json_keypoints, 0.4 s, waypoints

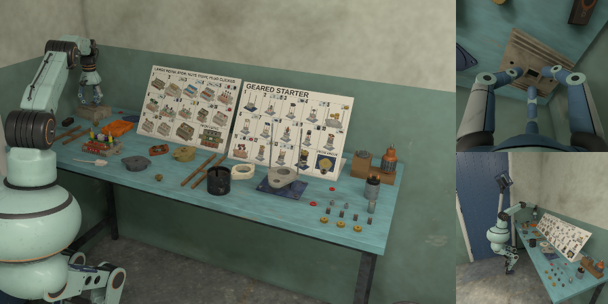R 578 305 70, -1 0 -100, 17 99 0, 37, tips 0 -26 146, 23 13 147, -23 13 147. Base. Camera -931 -1087 783, 81 38 -44, 43 -90 1
{"arm": {"points": [578.8, 305.0, 190.2, 573.0, 276.9, 70.3, 582.6, 332.9, 70.1], "thumb": [0.0, -26.0, 146.4], "index": [23.2, 13.4, 146.5], "middle": [-22.8, 13.4, 146.6]}, "base": [0.0, 0.0, 0.000]}

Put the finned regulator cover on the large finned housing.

{"arm": {"points": [576.8, 307.0, 176.2, 573.2, 278.7, 56.3, 580.8, 334.7, 56.1], "index": [23.5, 13.5, 146.5], "middle": [-23.2, 14.2, 146.8]}, "base": [0.2, -0.7, 0.000]}
